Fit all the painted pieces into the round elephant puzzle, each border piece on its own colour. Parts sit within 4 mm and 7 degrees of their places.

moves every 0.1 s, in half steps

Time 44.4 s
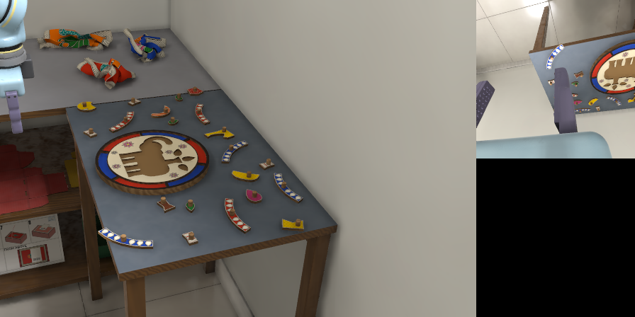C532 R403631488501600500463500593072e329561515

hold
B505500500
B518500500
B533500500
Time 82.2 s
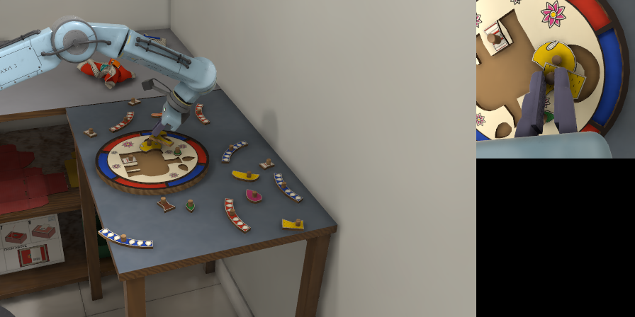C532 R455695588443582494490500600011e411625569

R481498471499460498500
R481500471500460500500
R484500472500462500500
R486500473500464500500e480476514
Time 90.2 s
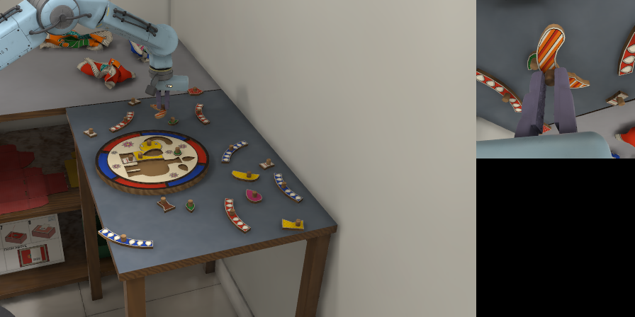C532 R456696625500600500400500493011e399611578

R502500468500462500500
R502498468500464500500
R500498469500464500500
R502500468500462500500
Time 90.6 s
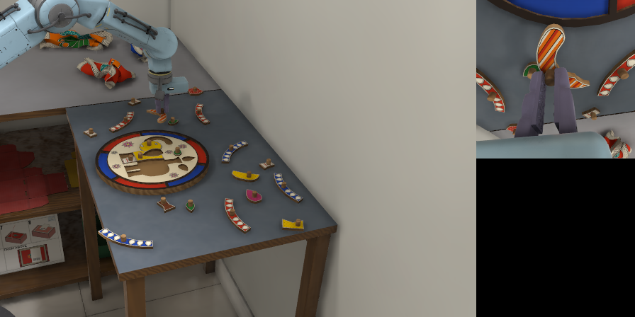C532 R456696618500600500406500466011e401608572

R502500468500462500500
R502500468500462500500
R502500468500464500500
R503500470500462500500
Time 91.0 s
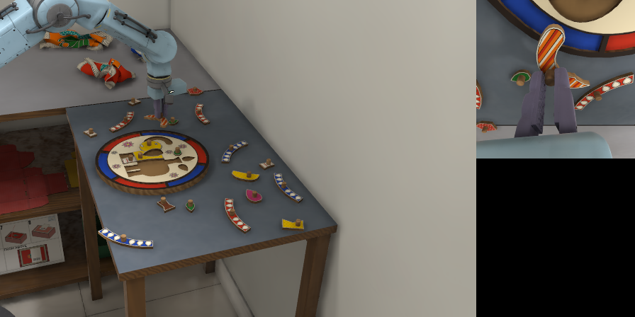C532 R456696611501600499420500440011e402605565

R503498470500462500500
R502500468500462500500
R502500468500462500500
R503500470500464500500
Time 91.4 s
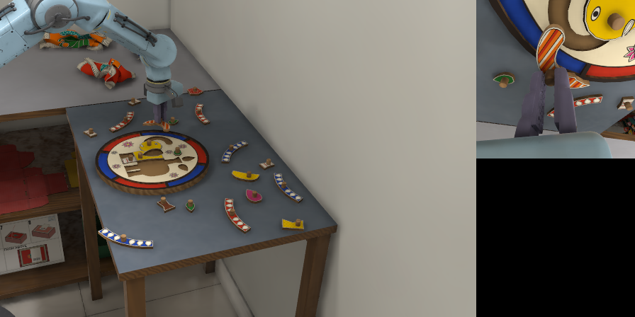C532 R457696604501600499440500420011e404603559

R501500470500466500500
R501504475500470500500
R503510479500474500500
R502522486500482500500
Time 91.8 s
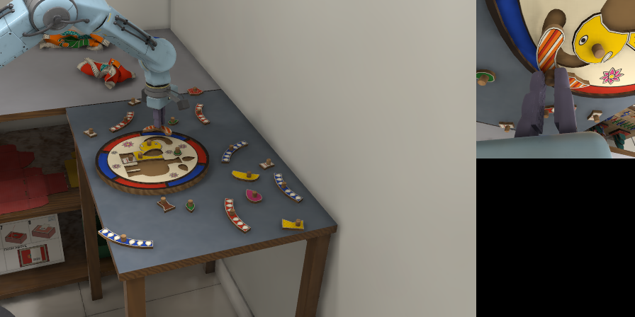C532 R457697599501600499461500408011e405602554

R501530493500490500500
R499524498
hold
R500502500
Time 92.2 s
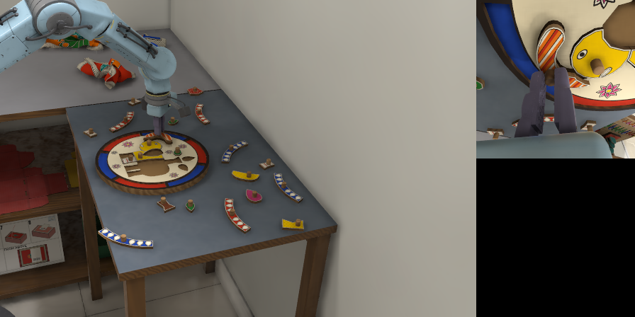C532 R457702598501600499465500406011e407604554

hold
hold
hold
R502502499
R502504499
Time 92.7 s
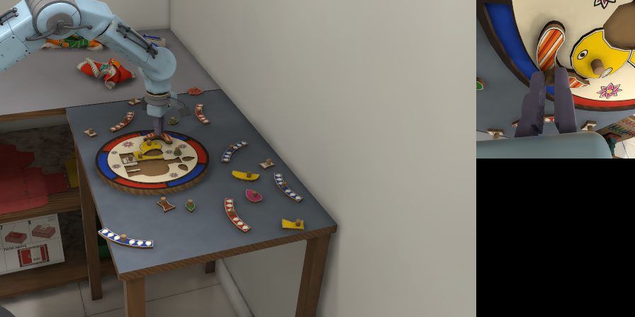C532 R457702598501600499465500406011e407605554

R500510500
R500512500
R500510500
R499506498
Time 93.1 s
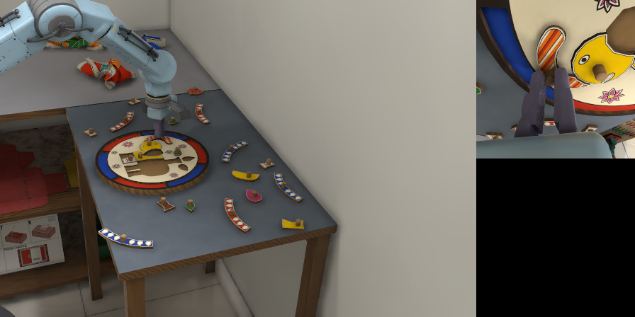C532 R458704598501600499465500406011e408606554

hold
hold
hold
R500500500500500500510
R500500500500500500507
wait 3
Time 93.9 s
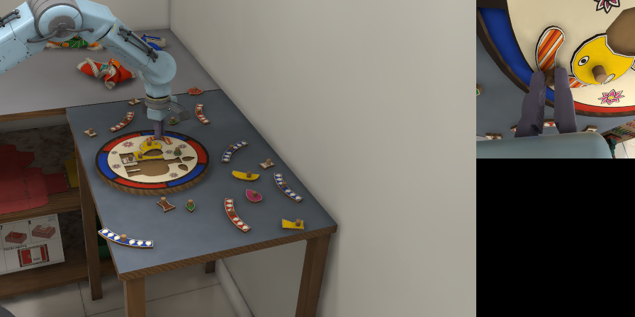C532 R457705597501600499465500406011e408606554

hold
hold
hold
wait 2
R500482500
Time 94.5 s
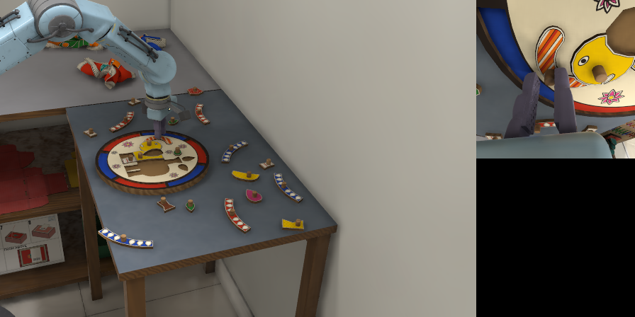C532 R457704597501600499465500406018e408606554

R502466504499500498500
R518466531496498488500
R536476562491494478500
R545488585490492471500
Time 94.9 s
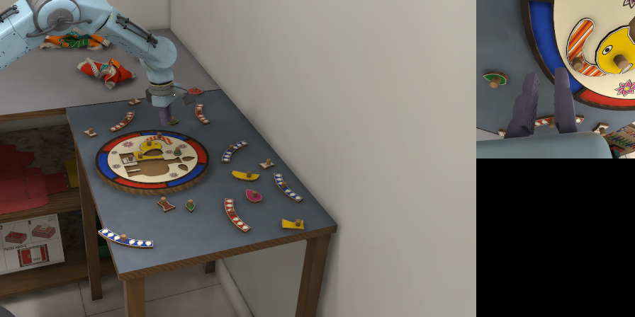C532 R462698606512599495467500405018e405605560

R549496587491492469500
R551500593489492465500
R550502596489492465500
R551502593490492467500
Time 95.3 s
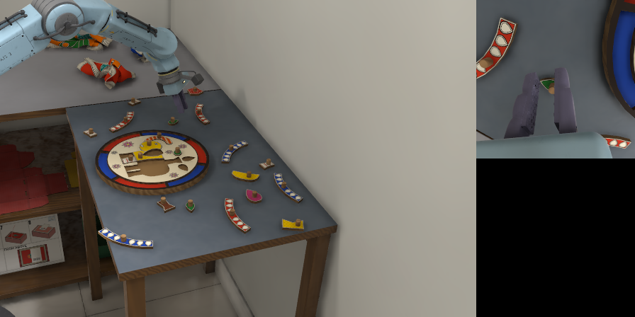C532 R473697626536593490473500404018e401615578

R550502587493494468500
R543506577494494470500
R536510562494494474500
R528518546495494482500
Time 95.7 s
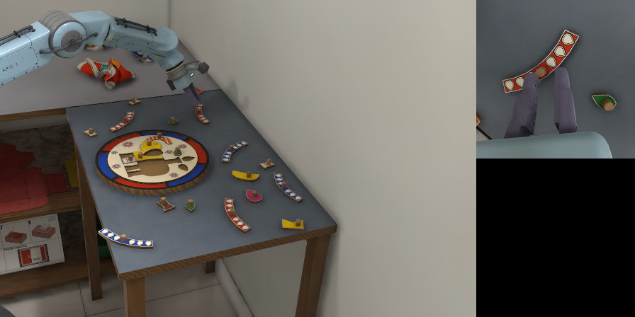C532 R482699641554583487477500403018e399632592

R517522529496496488500
R509516513
R503508505
hold
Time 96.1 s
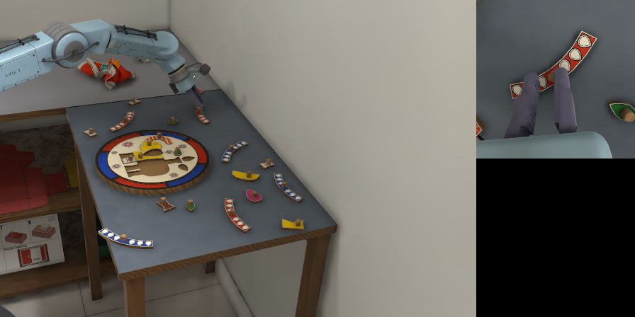C532 R483702644557581487478500402018e398640595

hold
R500516500
R501530497
R502528499
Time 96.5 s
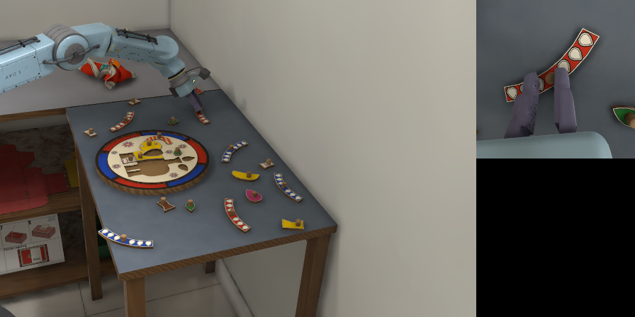C532 R484706644557581487478500402018e399641595

R500514500
hold
hold
hold
R500500500500500500482
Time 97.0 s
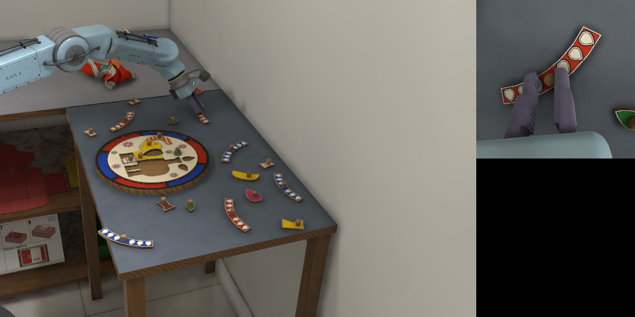C532 R483707644557581487478500402018e399643596

hold
hold
hold
hold
hold
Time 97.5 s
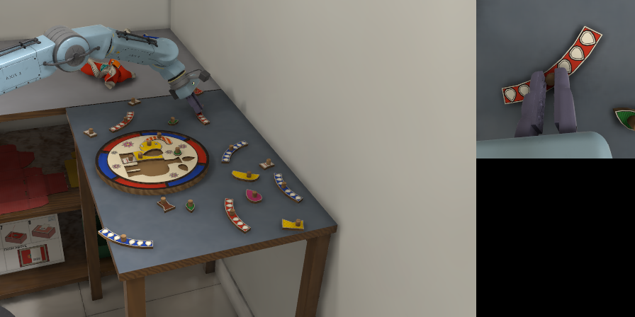C532 R483707644557581487478500402011e399643596

R500478500
R496456496500502500500
R478448478500512500500
R456454457500520500500
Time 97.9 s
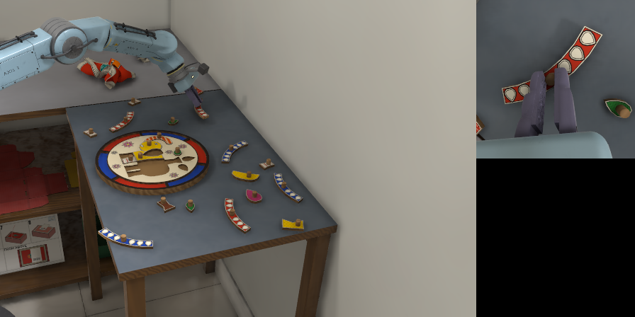C532 R482700642556581485475500403011e397635595

R437468442500528500500
R428486433500534500500
R425498428498536501500
R422498425498536501500
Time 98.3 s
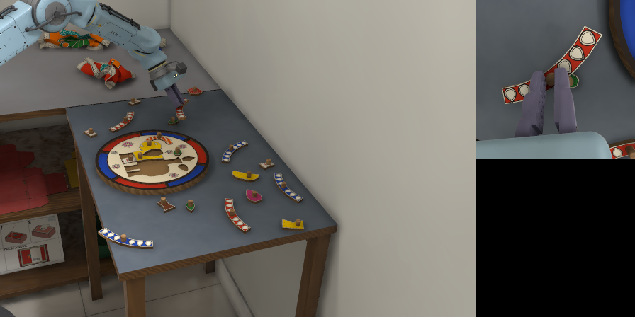C532 R467695628552581473453500412011e389615593

R425500426500536500500
R423500427500538500500
R423500427498538501500
R424500429499536503500
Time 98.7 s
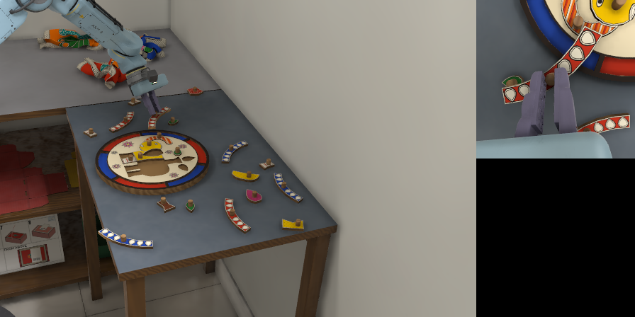C532 R451695612543581460431501428011e381603591

R424502429501536502500
R426502430500536500500
R436504440498530501500
R444508447498526501500
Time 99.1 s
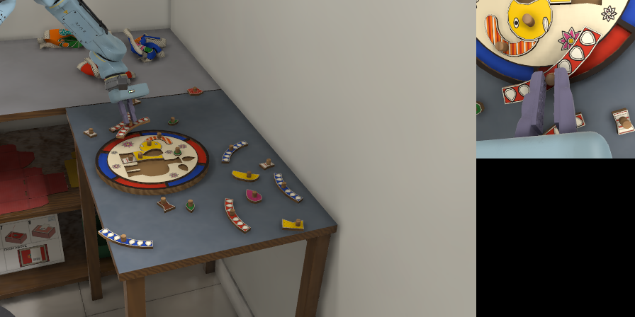C532 R435696598531582451415501447011e376595587

R461520463500520500500
R479528481500510500500
R492522493
R497510499
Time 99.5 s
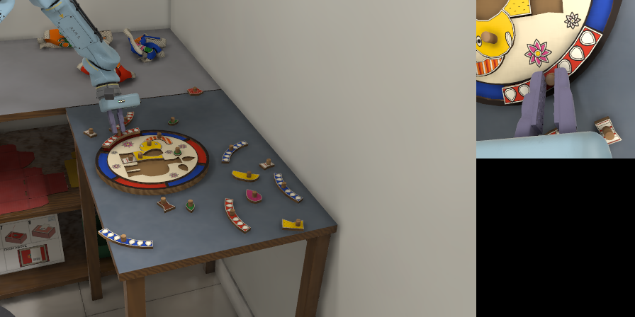C532 R430700592526581448411500455011e375595588

hold
R501502502
hold
hold
R500504500500502500500
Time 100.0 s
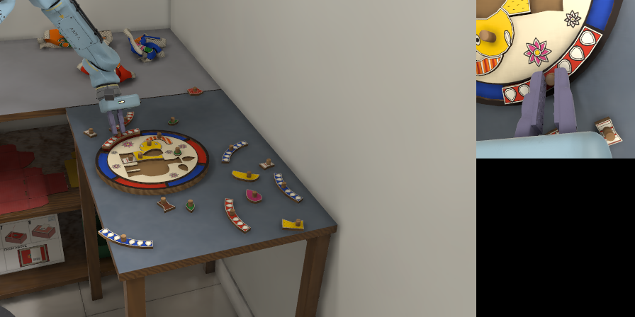C532 R430701592526582448411500455011e376596588

R500508500
R500512500
R500512500
R500510500
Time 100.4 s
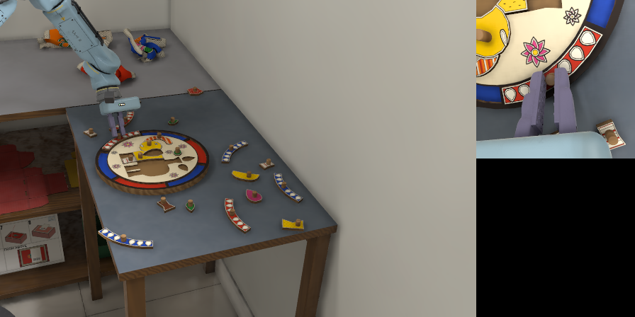C532 R430703592526582448410500456011e376597589

R499506498
hold
hold
hold
R500502500500500500510
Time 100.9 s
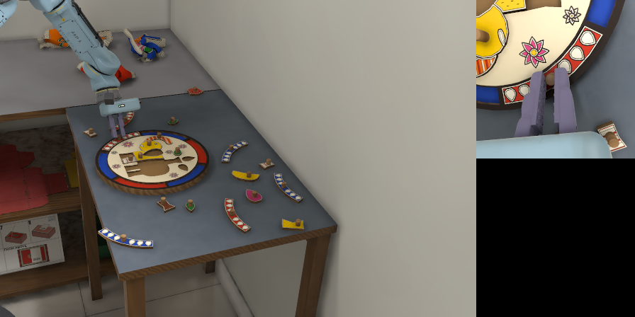C532 R430703592526581448410501456011e377597589

R500502500500500500507
hold
hold
hold
hold
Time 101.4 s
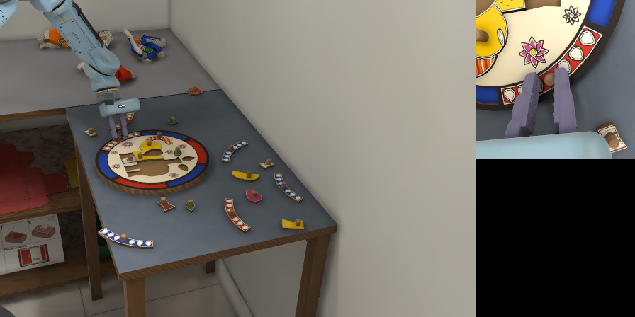C532 R430704592526581448410501456018e377597589

R500484500
R499468503503500501500
R497468521512502505500
R497480544522502512500
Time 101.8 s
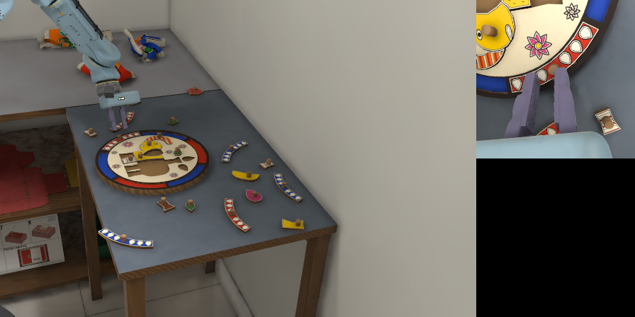C532 R429698595523585453410501456018e376594586

R498490559527502513500
R499496565530502514500
R498500566532502515500
R498500564532502515500
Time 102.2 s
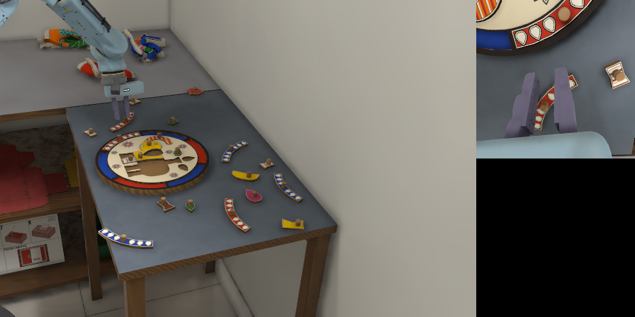C532 R429697609513595473410501457018e380593581

R498500564532504515500
R498504559529502512500
R499508552526502512500
R498514546523502511500
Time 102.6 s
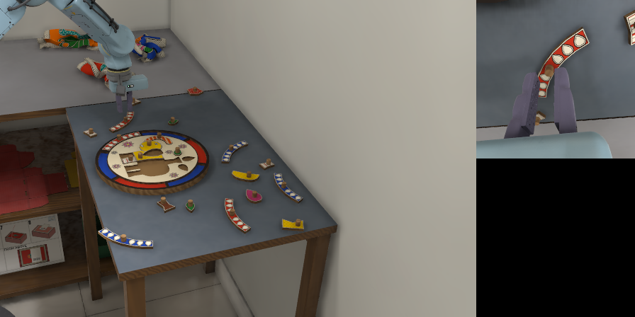C532 R429698622504600493409501459018e387595577

R500524531515502508500
R498530519509502504500
R500520509
R499508503
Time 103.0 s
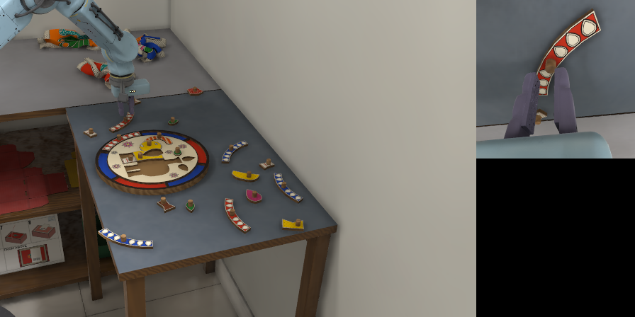C532 R429703625501600499408501460018e390599577

hold
hold
hold
R499514498
R499528498501500502500
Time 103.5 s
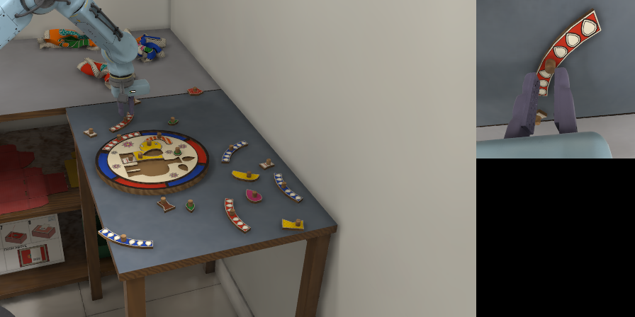C532 R428704625501600499408501460018e391600577

R500526500
R502514499
hold
R500502500
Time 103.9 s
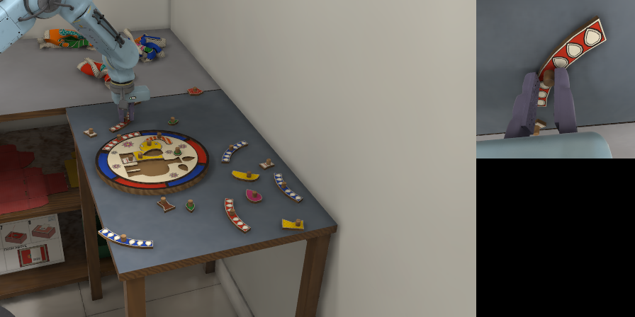C532 R428708625500600499408500460018e392602578

R500500500500500500482
hold
hold
hold
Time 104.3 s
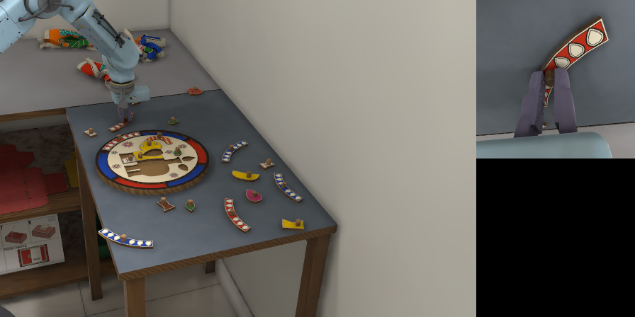C532 R428708625500600499408500460011e392602578

hold
hold
R500478500
R504456498500498500500
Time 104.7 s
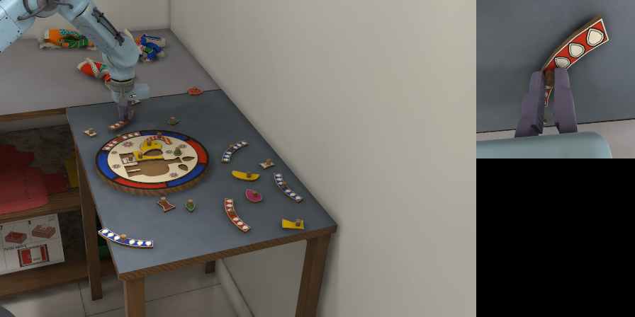C532 R429705625500600499408500460011e392601577

R525446483500490500500
R550450466500482500500
R570468449500478500500
R579488444500474500500
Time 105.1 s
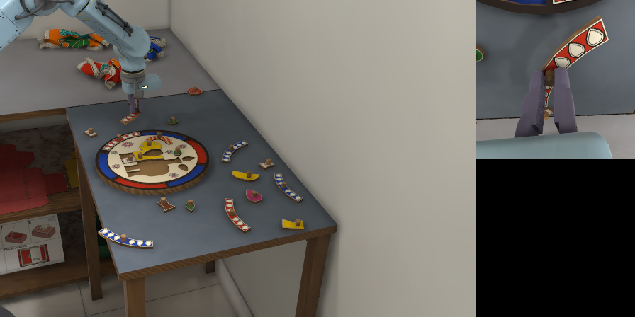C532 R440696617501600499415500447011e394598570

R585498442498470501500
R583500442500472500500
R581500443500472500500
R582502441500472500500
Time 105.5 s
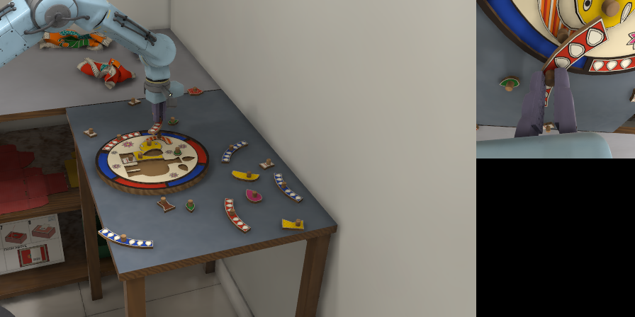C532 R458696604500600499429499430011e403603560

R583500442500472500500
R583500442500472500500
R583502442499472498500
R579504444500472500500
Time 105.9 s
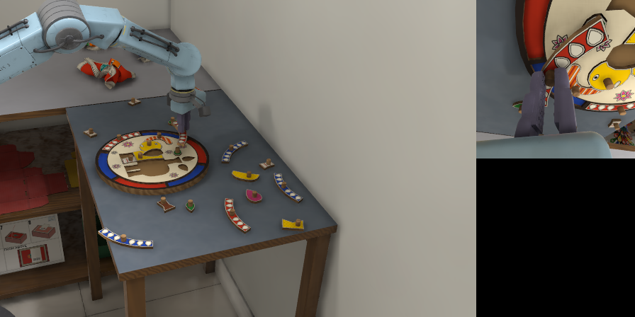C532 R476696591501600498445499417011e412612553

R566506453500476500500
R554512461500480500500
R536520478502488499500
R519526488499494498500
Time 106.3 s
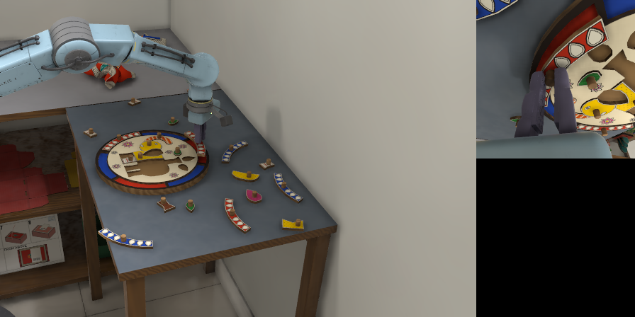C532 R486700584501600499456499410011e417622549

R504520496499498498500
R500510500
hold
hold
R500500500
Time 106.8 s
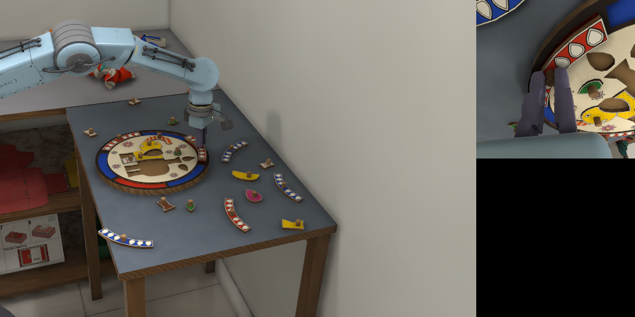C532 R487702584501600499456499410011e418623549

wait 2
R500504500
R500508500
R501510502
R500512500
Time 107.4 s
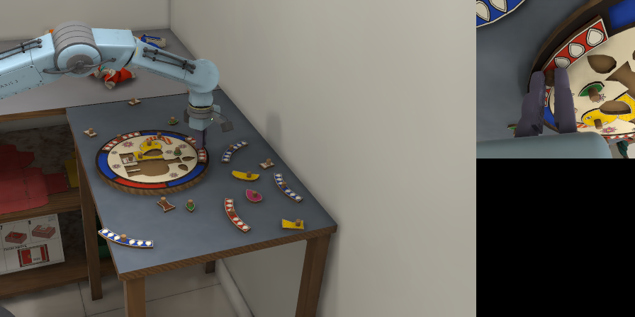C532 R487703584501600499456499410011e418624549

R500510500
hold
R500502500
hold
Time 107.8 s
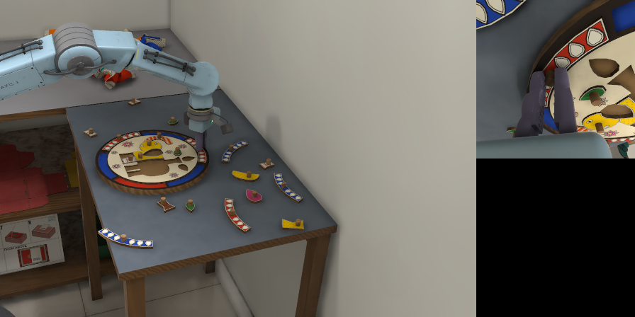C532 R487705584501600499456500410011e419625549

hold
R500500500500500500510
R500500500500500500507
hold
hold
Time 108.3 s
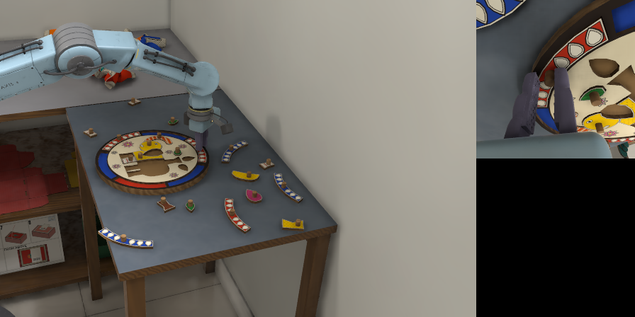C532 R487705584501600499456500410018e419625549

hold
hold
R499486498
R502472499
R518466504495500491500
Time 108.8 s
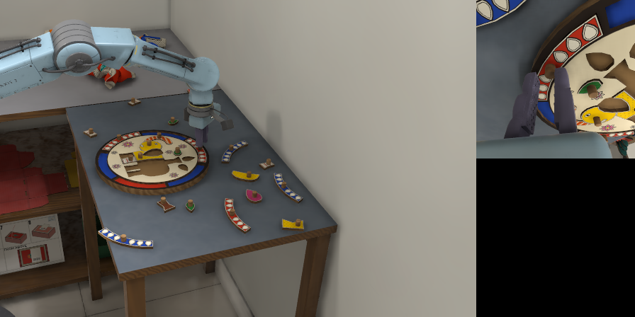C532 R487701584502600498456500410018e418623549

R535474511491498482500
R547486517487498475500
R556496517486498471500
R554500518488500472500
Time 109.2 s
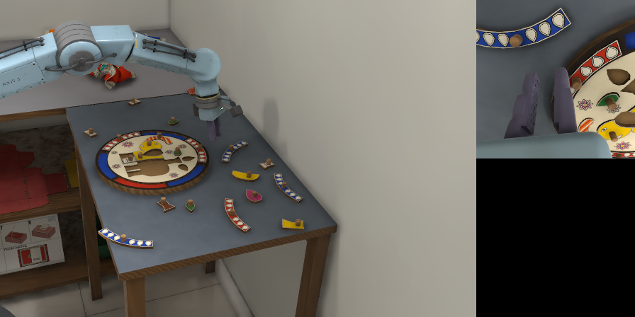C532 R498698588521597489457499410018e417626556

R551502517489500474500
R543506514490498476500
R537510515491498478500
R527514509493498486500
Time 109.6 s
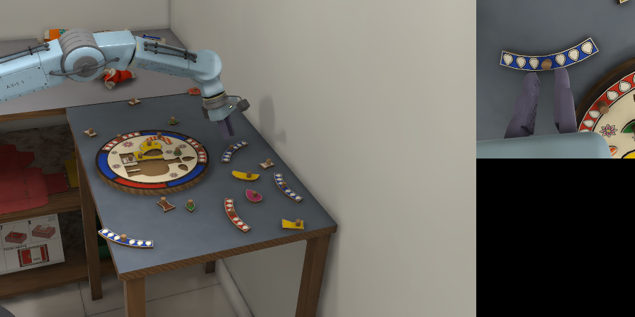C532 R506699591537592483458500409018e417633563

R519520506495498491500
R511516504497500495500
R503506501
R500502500
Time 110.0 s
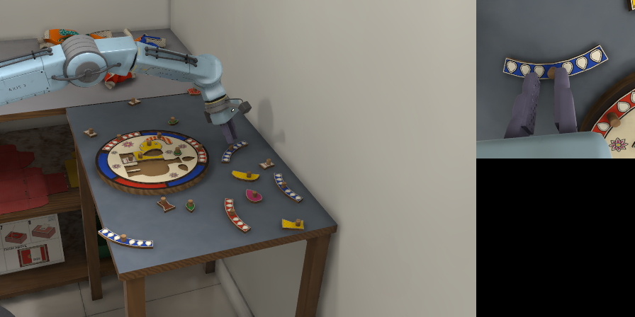C532 R508702591539590482458500409018e417637565

hold
hold
hold
R500516500
R500528500
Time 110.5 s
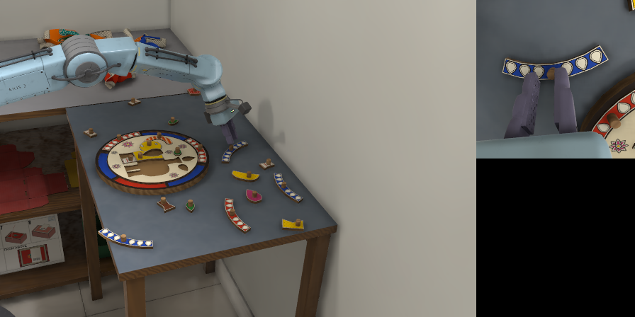C532 R508703591539590482458500409018e418638565

R500526500
R500514500
R500506500
hold
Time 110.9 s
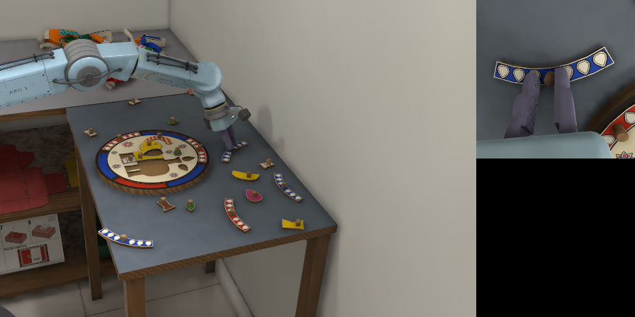C532 R508707591539590482458500409018e418640565

R500500500500500500482
hold
hold
hold
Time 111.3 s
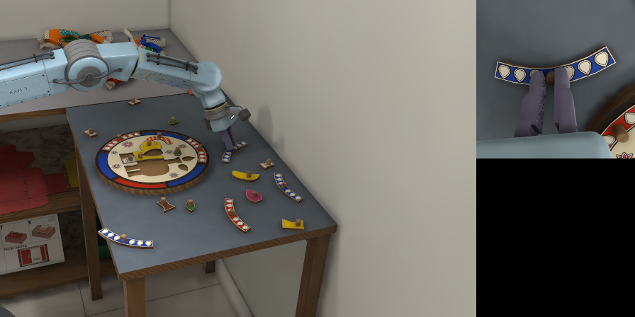C532 R508707591539590482458500409011e418640565

hold
hold
R500476500
R496452502500502500500
